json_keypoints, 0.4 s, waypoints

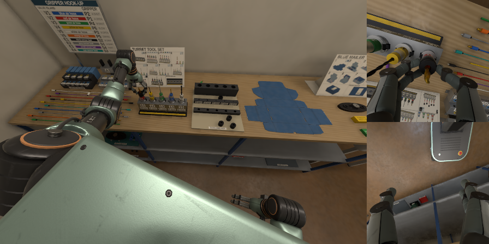R 227 -257 47, 1 0 -100, 1 100 0, 126, tips 0 -75 146, 12 74 147, -12 74 147. L 559 546 165, 0 0 -100, -56 83 -1, 26, tips 0 24 145, 12 -22 147, -12 -17 146. Base. Head 24 57. Camera 117 31 737, 50 23 -84, 41 -91 0
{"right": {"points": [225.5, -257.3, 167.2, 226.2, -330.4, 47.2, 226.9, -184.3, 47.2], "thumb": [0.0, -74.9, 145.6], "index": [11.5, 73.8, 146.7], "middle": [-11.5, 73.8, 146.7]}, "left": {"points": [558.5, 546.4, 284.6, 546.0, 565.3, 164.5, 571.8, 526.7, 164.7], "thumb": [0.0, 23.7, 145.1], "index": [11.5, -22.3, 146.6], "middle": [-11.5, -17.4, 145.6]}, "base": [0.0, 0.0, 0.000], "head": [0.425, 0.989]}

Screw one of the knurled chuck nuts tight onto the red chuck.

{"right": {"points": [225.5, -257.6, 167.2, 226.0, -330.7, 47.2, 226.7, -184.6, 47.2], "index": [11.5, 73.6, 146.8], "middle": [-11.5, 73.6, 146.8]}, "left": {"points": [557.6, 546.0, 283.5, 540.6, 570.8, 163.4, 574.6, 519.9, 163.6], "thumb": [0.0, 31.4, 145.2], "index": [11.5, -30.5, 146.7], "middle": [-11.5, -28.1, 145.7]}, "base": [0.2, -0.1, 0.000], "head": [0.423, 0.989]}
